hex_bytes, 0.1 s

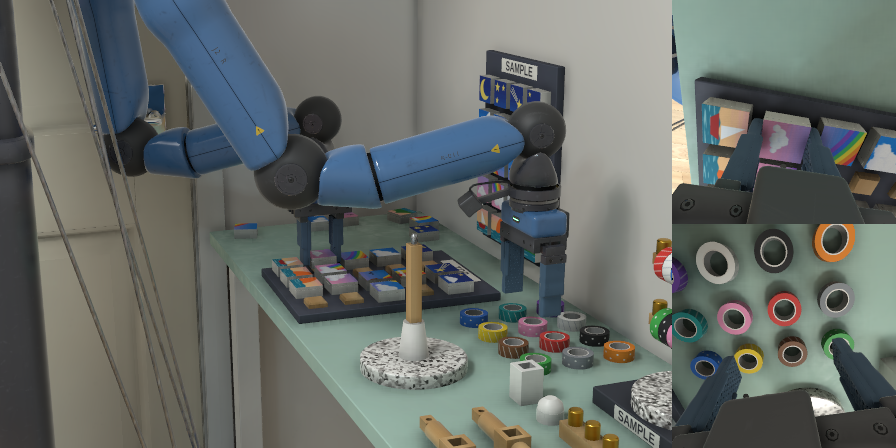R 254 491 1424, 0 100 0, 32 0 -95, 94. L -33 530 1752, 0 100 0, 96 0 30, 41. Base. Camera 568, 0 26 96, 100 1 0

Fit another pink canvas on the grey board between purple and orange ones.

8008008008008008000008007FD822800800800AAD800800800
